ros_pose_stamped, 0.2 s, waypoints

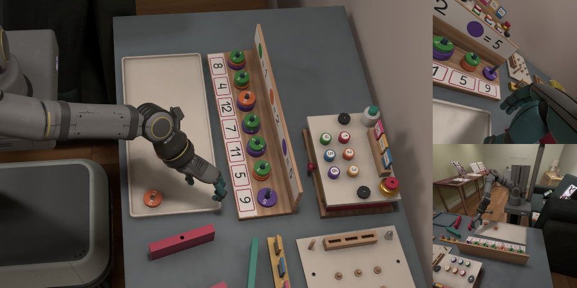R 487 -243 74, 1 0 -100, 85 -53 1, 46, tips 13 10 105, 18 68 106, 4 70 105. Base. Camera 385 -813 1226, 10 50 -86, 99 -10 6
pose: {position: {x: 0.4875, y: -0.2426, z: 0.0738}, orientation: {x: 0.874, y: 0.485, z: 0.002, w: 0.003}}
gripper: {position: 0.0460}
thumb: {thumb_x: 0.0128, thumb_y: 0.0103, thumb_z: 0.1049}
index: {index_x: 0.0175, index_y: 0.0679, index_z: 0.1055}
middle: {middle_x: 0.0036, middle_y: 0.0700, middle_z: 0.1052}
base: {forward: 0.0000, left: 0.0000, turn_left: 0.000}

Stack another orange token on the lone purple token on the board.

pose: {position: {x: 0.3918, y: -0.2331, z: 0.0433}, orientation: {x: 0.846, y: 0.534, z: 0.001, w: -0.002}}
gripper: {position: 0.0471}
thumb: {thumb_x: 0.0128, thumb_y: 0.0091, thumb_z: 0.1049}
index: {index_x: 0.0176, index_y: 0.0687, index_z: 0.1055}
middle: {middle_x: 0.0036, middle_y: 0.0690, middle_z: 0.1052}
base: {forward: 0.0006, left: 0.0006, turn_left: 0.000}
